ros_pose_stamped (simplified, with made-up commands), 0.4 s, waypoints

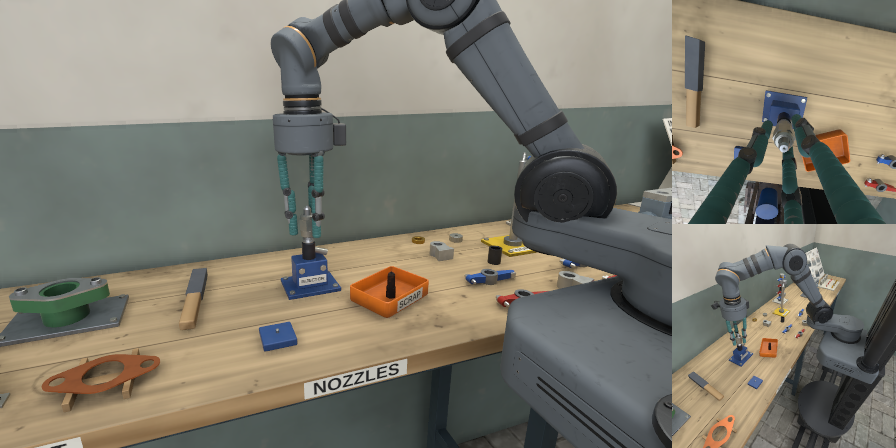R 500 306 122, -1 0 -100, 78 -63 0, 36. Base. Camera -161 481 354, 90 -31 -32, -33 -94 -2
pose: {position: {x: 0.5004, y: 0.3058, z: 0.1218}, orientation: {x: -0.902, y: -0.431, z: 0.004, w: 0.000}}
gripper: {position: 0.0361}
base: {forward: 0.0000, left: 0.0000, turn_left: 0.000}

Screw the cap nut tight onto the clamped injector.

pose: {position: {x: 0.5005, y: 0.3053, z: 0.1226}, orientation: {x: -0.646, y: -0.763, z: 0.003, w: 0.001}}
base: {forward: 0.0000, left: -0.0001, turn_left: 0.000}
